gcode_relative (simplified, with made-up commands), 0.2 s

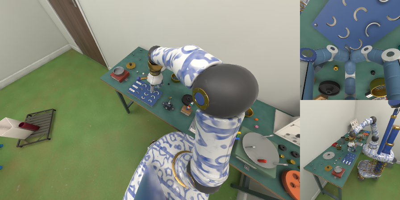R 322 388 89, 0 0 -100, 96 28 0, 2, tips 0 -10 133, 7 5 133, -7 4 133. Base. Camera -6 189 626, 40 28 -87, 58 -82 0

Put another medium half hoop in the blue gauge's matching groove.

G91 G1 X-0.2 Y-1.5 Z-8.1 A0.0 B0.0 C-1.5 S0.0
